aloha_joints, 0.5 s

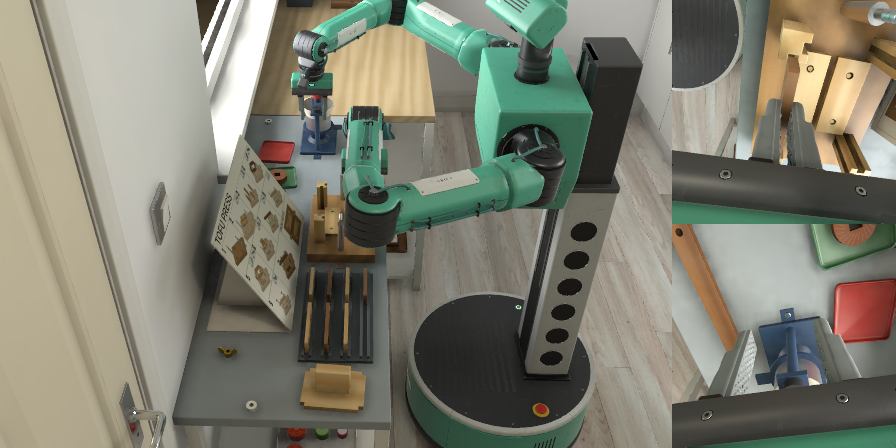R joints 102 48 -97 103 -82 90 -36, 583 -245 180, 0 0 -100, 100 0 0, 50. L joints 95 32 -92 123 94 -88 1, 437 73 142, 0 0 -100, 100 1 0, 7. Torso joints 570. Base. Camera 438 1539 1219, 4 -78 -63, -100 -4 -1
[1.664, 0.556, -1.607, 2.147, 1.640, -1.534, 0.023, 0.06, 1.776, 0.838, -1.686, 1.796, -1.433, 1.577, -0.620, 0.46, 0.570, 0.000, 0.000, 0.000]

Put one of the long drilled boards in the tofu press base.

[1.599, 0.553, -1.655, 2.146, 1.550, -1.495, 0.027, 0.00, 1.776, 0.838, -1.686, 1.796, -1.433, 1.577, -0.620, 0.46, 0.570, 0.000, 0.000, 0.000]
